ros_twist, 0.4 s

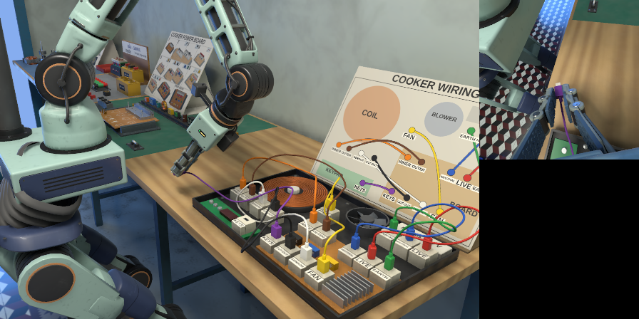R 215 -141 880, -20 62 -75, 91 41 10, 15. Base. Camera -195 -942 1257, 53 76 -38, 82 -58 0

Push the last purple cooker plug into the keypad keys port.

twist: {linear: {x: -0.053, y: -0.152, z: 0.058}, angular: {x: -0.35, y: -0.51, z: 0.39}}
gripper: {position: 0.000}
cmd_vel: {linear: {x: 0.000, y: 0.000}, angular: {z: 0.000}}
